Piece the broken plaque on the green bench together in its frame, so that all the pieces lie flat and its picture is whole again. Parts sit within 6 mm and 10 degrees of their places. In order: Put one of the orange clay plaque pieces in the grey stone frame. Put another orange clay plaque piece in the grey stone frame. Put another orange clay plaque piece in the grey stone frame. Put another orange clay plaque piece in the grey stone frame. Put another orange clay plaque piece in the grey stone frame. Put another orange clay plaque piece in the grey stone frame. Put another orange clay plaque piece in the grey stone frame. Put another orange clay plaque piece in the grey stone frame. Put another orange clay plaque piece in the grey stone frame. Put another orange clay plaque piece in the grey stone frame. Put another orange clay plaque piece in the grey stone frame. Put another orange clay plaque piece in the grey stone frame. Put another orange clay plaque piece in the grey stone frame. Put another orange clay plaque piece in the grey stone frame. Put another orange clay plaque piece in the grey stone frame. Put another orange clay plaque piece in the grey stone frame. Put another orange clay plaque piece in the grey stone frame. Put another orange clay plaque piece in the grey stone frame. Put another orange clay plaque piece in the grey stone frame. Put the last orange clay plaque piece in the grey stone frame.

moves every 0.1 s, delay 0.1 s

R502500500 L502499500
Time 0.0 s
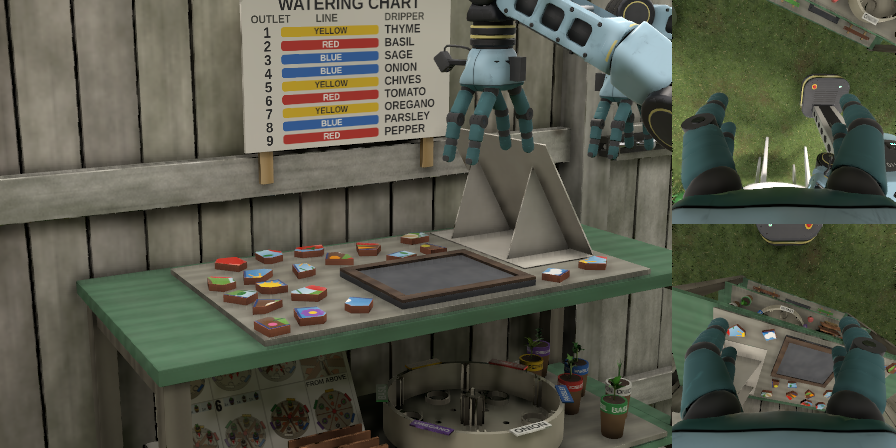C513 R621564657500600500431500427112t519434631i519566631m481566631r481434631e695533658 L551550571500600500569500572112t519566631i519434631m481434631r481566631e605532530

R502498500 L502498500
R502494500e499495500 L502494500e499495501
R501488500e499489500 L502488500e499489501
R501482500e499482500 L502481500e499481500
R502476500e499477500 L502475500e499477501
R502471500e498475499 L502470500e499474504
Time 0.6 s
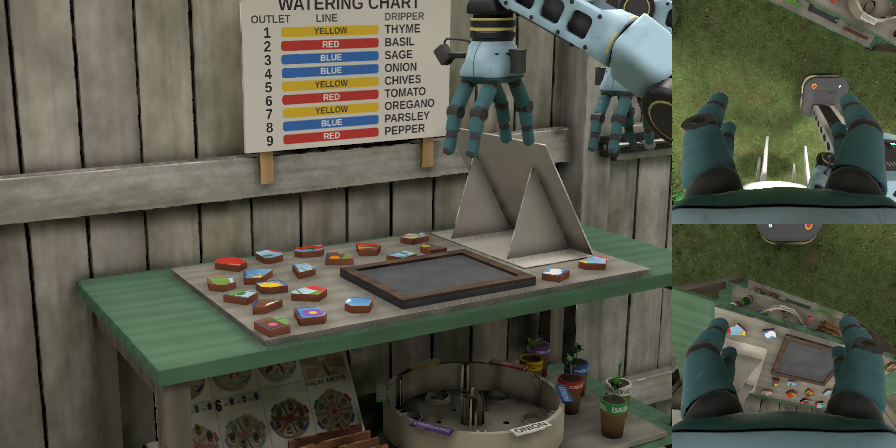C513 R621559657500600500431500427112t519434631i519566631m481566631r481434631e694527657 L551546571500600500569500572112t519566631i519434631m481434631r481566631e604527530

R502467500e497475498 L501467500e500472507
R502469500e497475499 L502469500e500473505
R502472500e498475500 L502471500e500474503
R502474500e499475500 L502473500e499474501
R502473500e499474500 L501473500e499474502
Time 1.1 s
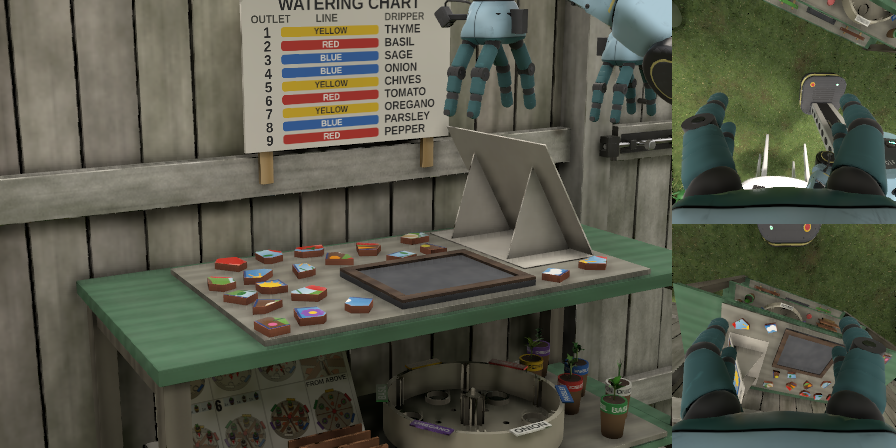C513 R622546657500600500431500427112t519434631i519566631m481566631r481434631e694516657 L551533571500600500569500572112t519566631i519434631m481434631r481566631e605515532

R501472500e498474500 L501473500e499474501
R501472500e498474500 L502472500e499473501
R502472500e499473500 L502472500e499473501
R502472500e499473500 L502472500e500473501
R502473500e499473500 L502472500e499473501
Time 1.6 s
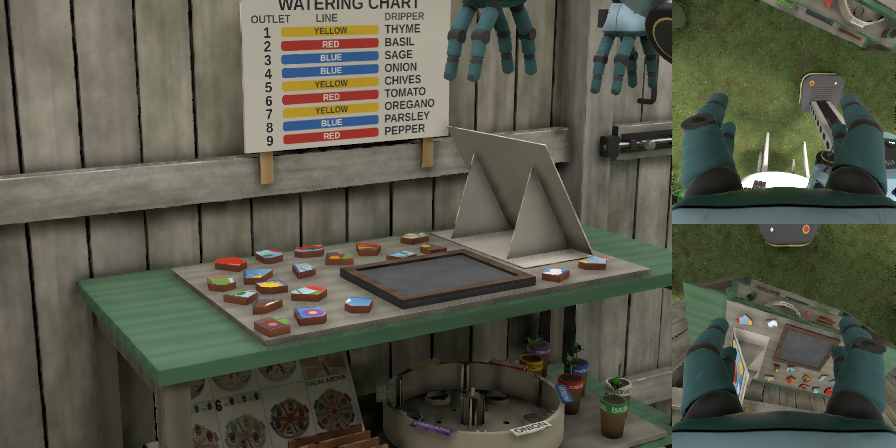C513 R621536657500600500431500427112t519434631i519566631m481566631r481434631e694507657 L551522571500600500569500572112t519566631i519434631m481434631r481566631e605506532

R502473500e499473500 L502472500e499473501
R502474500e500473501 L502473500e499474500
R502473500e499474500 L502473500e499474500
R502473500e499474500 L502473500e499474501
R502473500e499474500 L502473500e499474501
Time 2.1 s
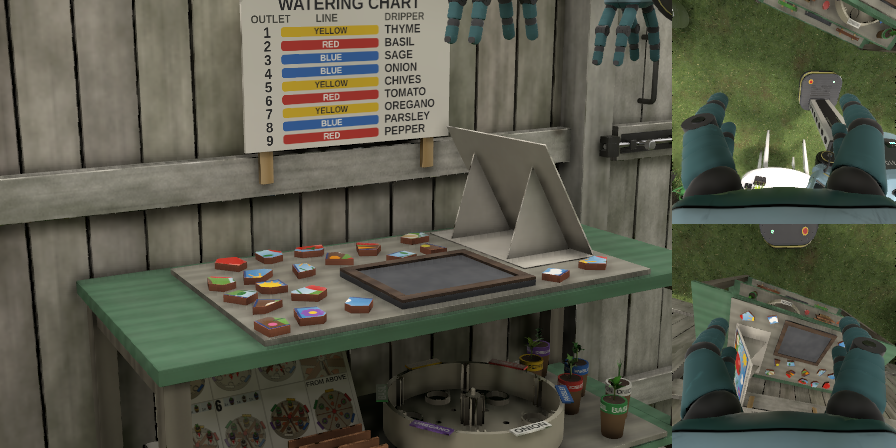C513 R621523657500600500431500427112t519434631i519566631m481566631r481434631e694492657 L551509571500600500569500572112t519566631i519434631m481434631r481566631e605492531

R502473500e499474500 L502473500e499474501
R502475500e499474501 L502474500e499474500
R502478500e500474502 L502477500e499474498
R502483500e501478502 L502482500e499478497
R502489500e500486501 L502489500e499486498
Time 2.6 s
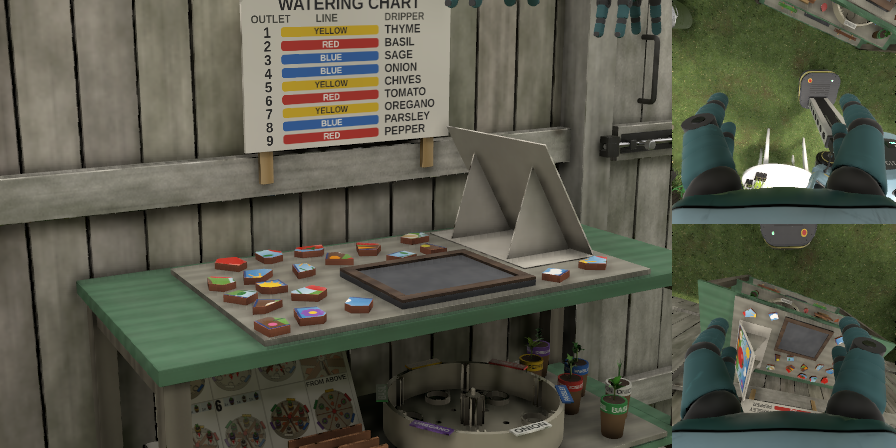C513 R621512657500600500431500427112t519434631i519566631m481566631r481434631e694481657 L551499571500600500569500572112t519566631i519434631m481434631r481566631e604480530

hold
hold
hold
hold
L501501500499498500500
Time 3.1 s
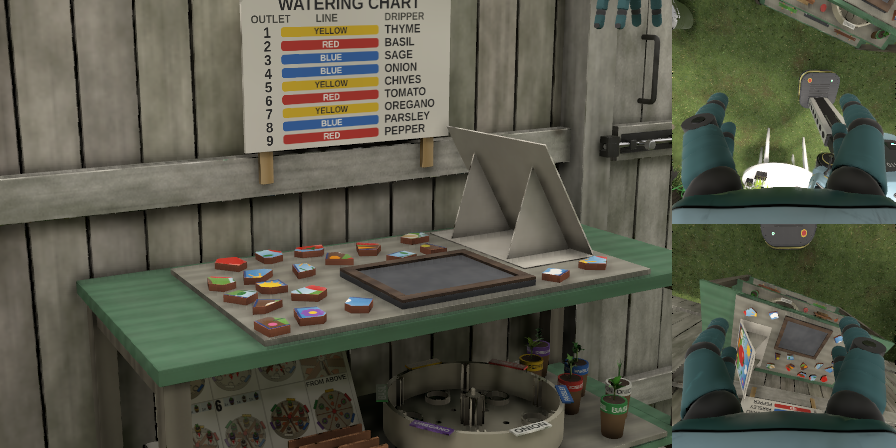C513 R621511657500600500431500427112t519434631i519566631m481566631r481434631e695479658 L551497571500600500569500572112t519566631i519434631m481434631r481566631e604479530

L497508498498492500500e495504500
L490519495496483500500e489508498
L483532492493474501500e484513495
L477543490491465503500e480518493
L473553488489457506500e477523491
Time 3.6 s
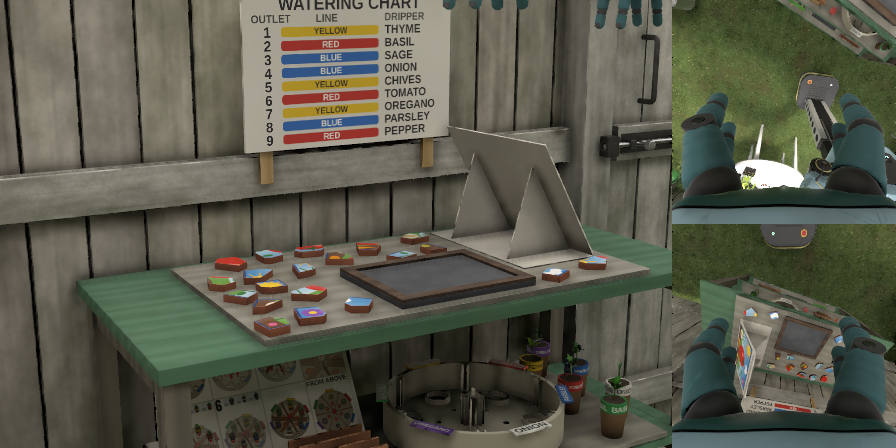C513 R622510657500600500431500427112t519434631i519566631m481566631r481434631e695479657 L547503569501600496556503583112t519566631i519434631m481434631r481566631e602481529

L472559486488452509500e475527489
L473562485489449513500e475530487
L475563485490448517500e476533485
L477562485493449520500e478535484
L479558486495451522500e482535484
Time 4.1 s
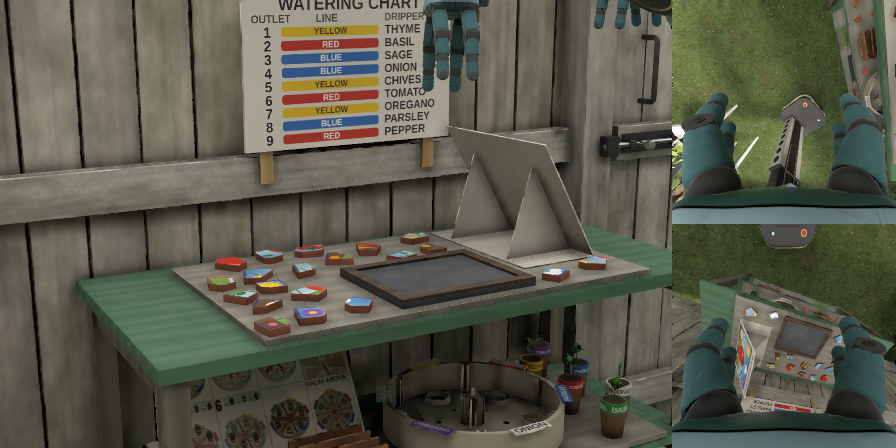C513 R621510657500600500431500427112t519434631i519566631m481566631r481434631e695479657 L535528563496598478487521597112t519566631i519434631m481434631r481566631e591493524

L482552487498455523500e485533484
L486544490500461522500e489530485
L490535492502468520500e492526487
L493526494503475516500e495520490
L496517496502483511500e497514494
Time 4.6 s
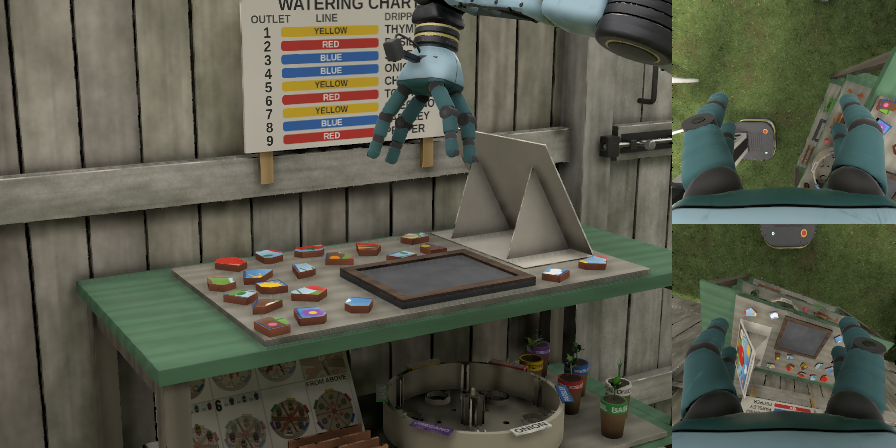C513 R621510657500600500431500427112t519434631i519566631m481566631r481434631e695479658 L526552557482593468424507564112t519566631i519434631m481434631r481566631e585508516

L498509498501490507500
hold
hold
hold
hold
